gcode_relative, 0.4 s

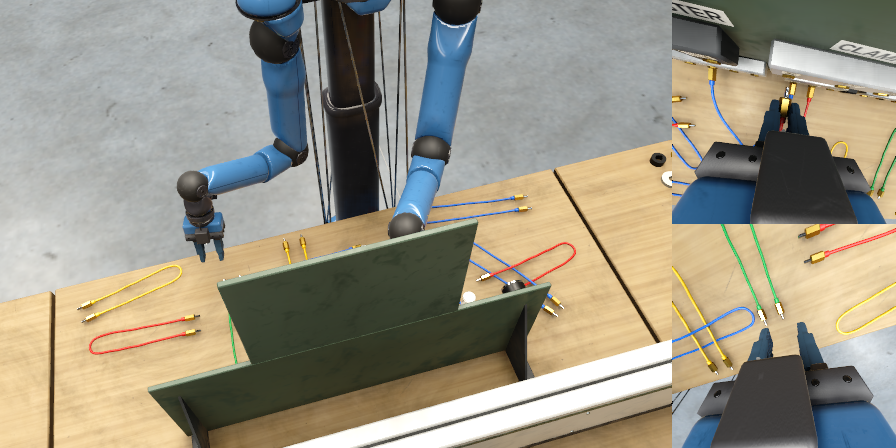R 295 -491 133, 26 -5 -96, -18 -98 0, 37. L 610 -47 184, 37 -1 -93, 1 -100 1, 16. Base. Camera 1215 -311 1473, -56 10 -82, 24 97 -6

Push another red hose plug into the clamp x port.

T2 G91 G1 X15.5 Y2.5 Z0.2 A0.0 B0.0 C0.0 S0.1
